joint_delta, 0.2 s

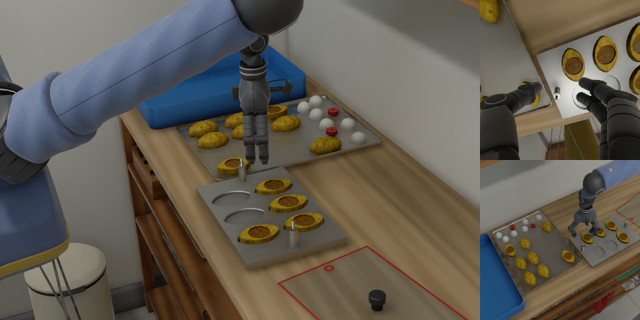R joints 128 38 -120 125 -69 21 -66, 626 -178 112, 1 0 -100, -52 -85 -1, 66, tips 0 -45 177, 15 44 179, -15 43 178. Torso joints 536. Base. Camera -161 -1623 958, 40 79 -47, 87 -48 -6

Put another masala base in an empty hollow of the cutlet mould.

R498463511497516508448501t500500500i500500500m500500500 B500500500
